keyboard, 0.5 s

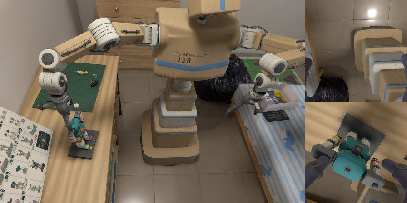R -318 765 469, 1 100 -7, -36 7 93, 77, tips 0 -48 146, 0 46 146. L 503 789 562, 0 100 0, -100 0 -6, 126, tips 0 75 146, 0 -74 147. Base. Camera 1784, 5 79 61, 100 -7 0

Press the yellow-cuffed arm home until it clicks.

R> r8 s1 x16 thumb 0 1 1 L> a1 s1
